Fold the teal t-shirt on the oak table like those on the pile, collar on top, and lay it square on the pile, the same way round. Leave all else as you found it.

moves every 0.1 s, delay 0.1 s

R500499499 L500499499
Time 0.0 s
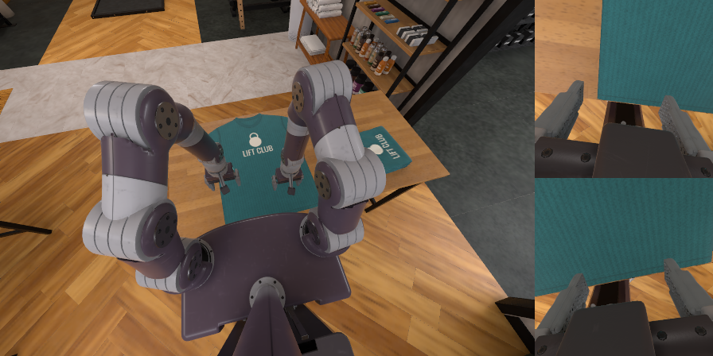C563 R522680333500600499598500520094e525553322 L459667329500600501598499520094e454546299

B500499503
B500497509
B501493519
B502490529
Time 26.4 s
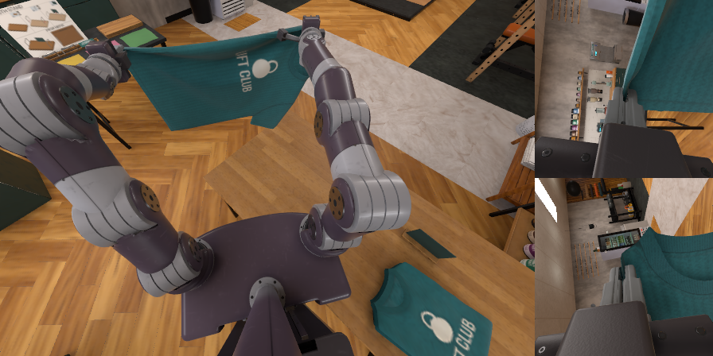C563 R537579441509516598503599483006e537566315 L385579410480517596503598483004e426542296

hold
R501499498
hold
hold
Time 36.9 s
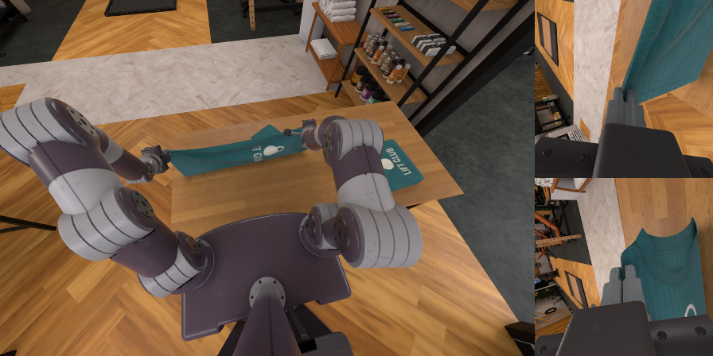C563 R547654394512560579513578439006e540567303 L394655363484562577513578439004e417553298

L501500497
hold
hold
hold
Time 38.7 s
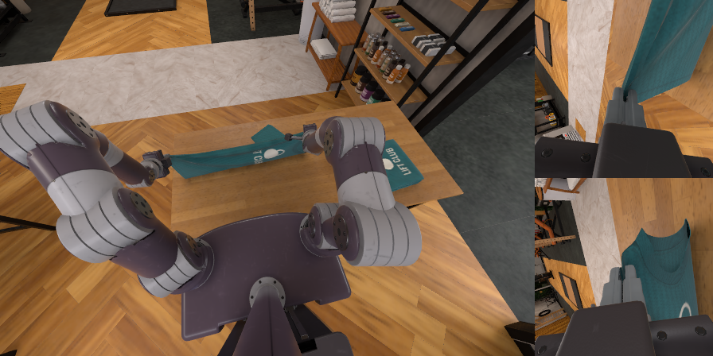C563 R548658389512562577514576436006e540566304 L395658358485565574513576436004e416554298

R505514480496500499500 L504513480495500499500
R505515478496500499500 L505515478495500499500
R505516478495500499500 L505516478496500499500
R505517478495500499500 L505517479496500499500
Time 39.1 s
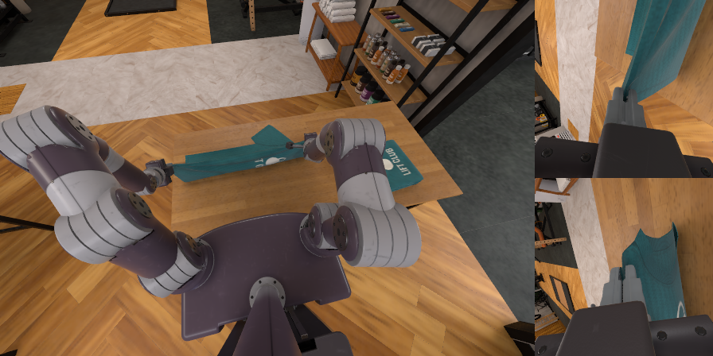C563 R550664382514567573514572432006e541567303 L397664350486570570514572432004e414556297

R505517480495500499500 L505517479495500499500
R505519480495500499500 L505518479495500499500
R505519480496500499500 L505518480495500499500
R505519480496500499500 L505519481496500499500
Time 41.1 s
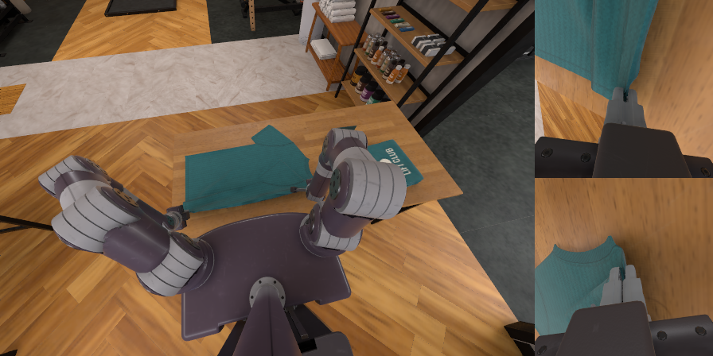C563 R558707342518585549518546413006e548588316 L405707311491589546518546413004e394589296

R504510484498500500500 L504509483497500500500
R504508486498500499500 L504507486
R503506488 L503506489498500500500
R502504490499500500500 L502504491
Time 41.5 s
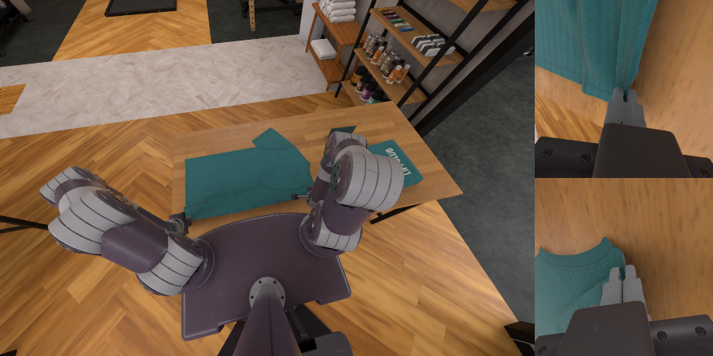C563 R559711336519587546518543412006e550593317 L406711304492590542518543412004e391594292

R501502494499500500500
Re508507529 L501500497
Re508507531
Re507506526
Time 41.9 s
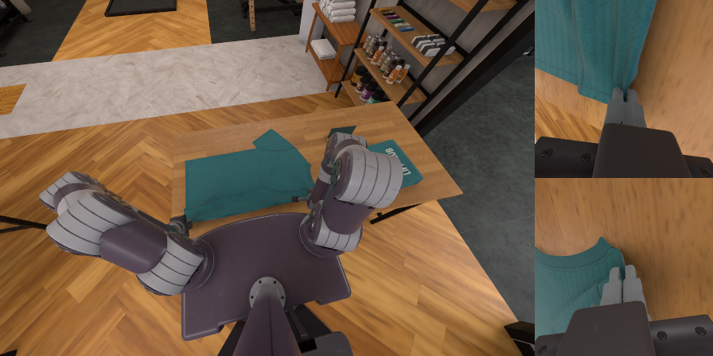C563 R559713333519587545518542411006e551594319 L407712302492591542518542411004e390596291

Re507506523
Re507506523
Re507506523
Re507506523
R501500500
hold
Re507506523
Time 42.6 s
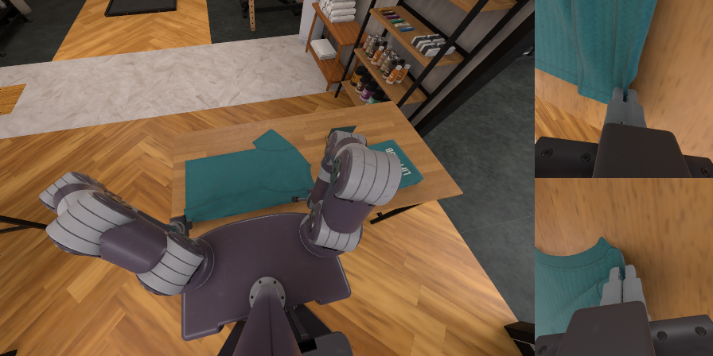C563 R559713333519587545518542411006e551594320 L407713302492591542518542411004e390596290

Re507505523
Re505505516
Re504503511
Re503502507
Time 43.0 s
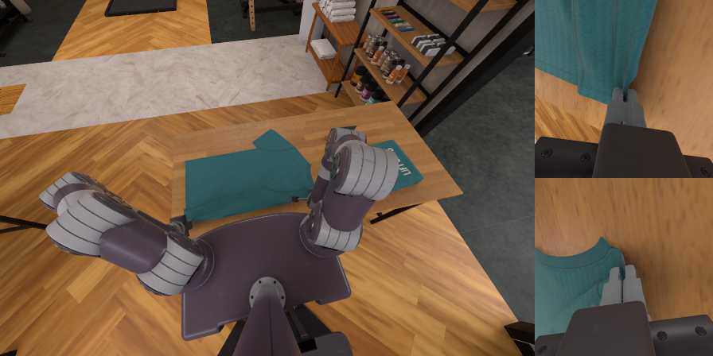C563 R560713333519587545518542411006e552595323 L407713302492591542518542411004e390596290

hold
R500499499500500500506 L501499499500500500510
L501499499500500500508
R500498499501500501512 L501498500500500500510
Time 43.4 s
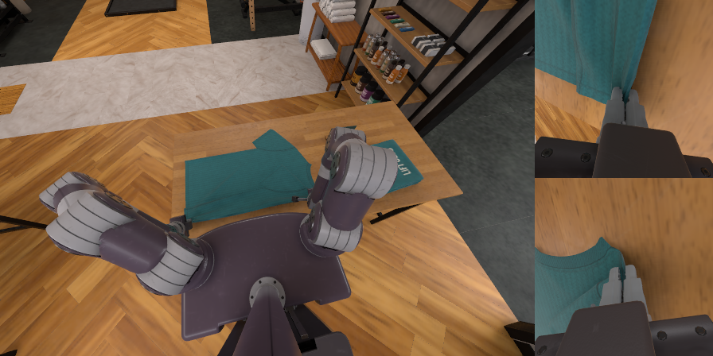C563 R559713333519587545518542411012e552595324 L407713302492591542518542411014e390596291

R500497498 L501497499
R501496497500500500508 L501495498500500500508
R501494497 L501494497
R501492496500500500504 L501491496499500499504
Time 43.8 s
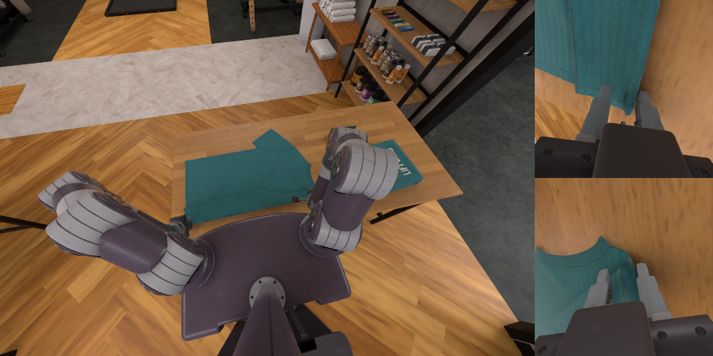C563 R559712333519587545518542411032e553594323 L407712302492591541518542411032e390595290

R501492496499500500500 L502487494497500499500
L501486494497500499500
L501491496498500500500
hold
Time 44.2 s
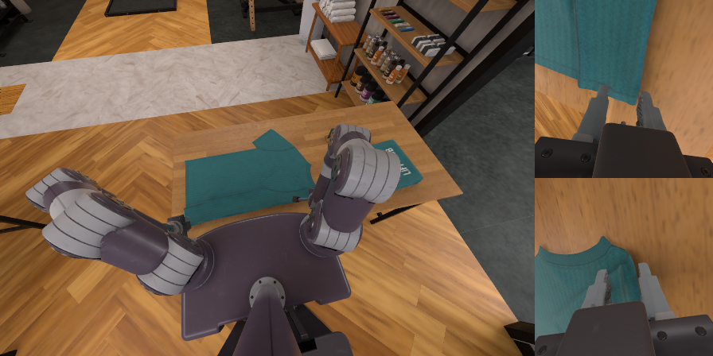C563 R560709332519588544518541411036e553592323 L407707300493592539519539410036e391589289

hold
hold
hold
L501500500
hold
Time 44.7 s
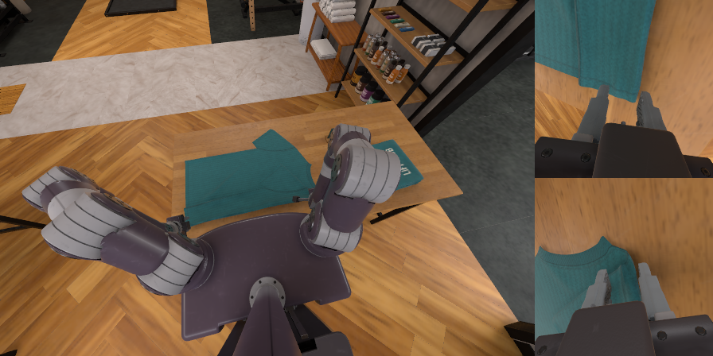C563 R560709332519588544518541411036e553592323 L407706300492592538519539410036e391588290

L500500500
hold
hold
hold
R499498502498500501500 L500498501499500499500
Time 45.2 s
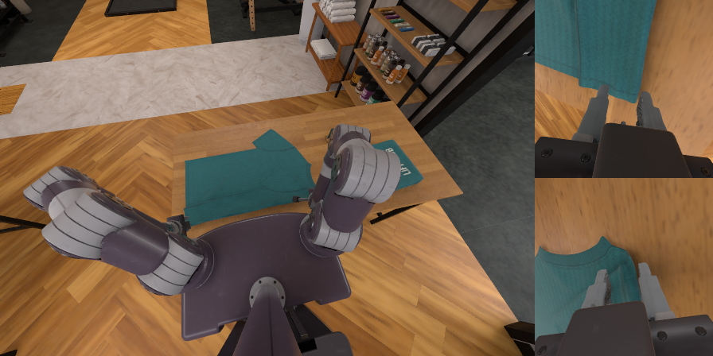C563 R560709332519588544518541411036e553592323 L407707300492592538519539410036e391588290

R497496505496499502500 L500497504497500499500
R495494509494499502500 L500496506495500499500
R494493511492499503500 L501496508494500499500
R492492514490499504500 L500495509492500499500
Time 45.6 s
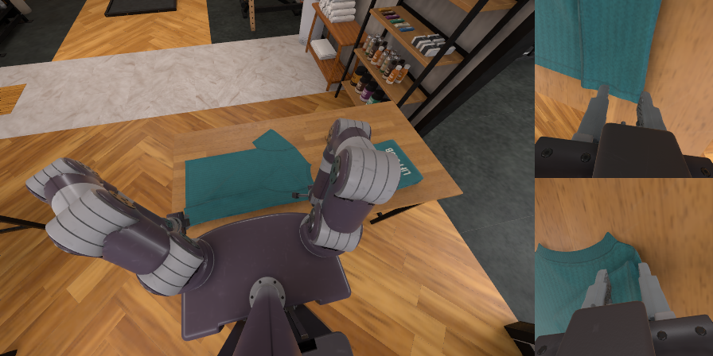C563 R558707335516591539518536408036e552588324 L407706302494594533519534408036e393586293

R490491516489499505500 L499493511491501499500
R488490519487499505500 L499493513490501498500
R487490521485498506503 L500493514489500497500
R487491522485498506500 L500493515489500498500
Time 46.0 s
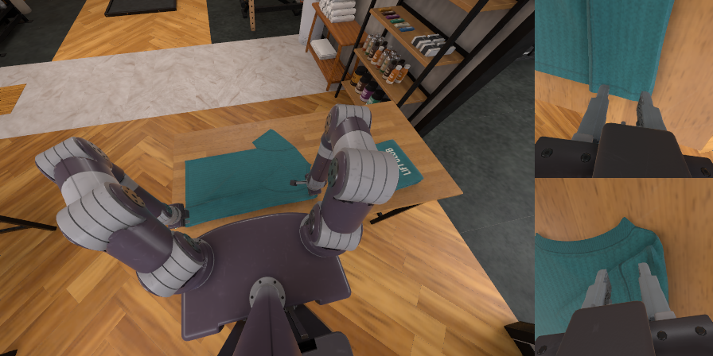C563 R553704342510597522517520404037e548579327 L407703307496598520519521404036e401579301

R487492522486499506500 L499494515489500498500
R489495518489499505500 L500496512491501498500
R492497513494499503500 L500498509494501499500
R495498511498500501500 L500499506497500499500
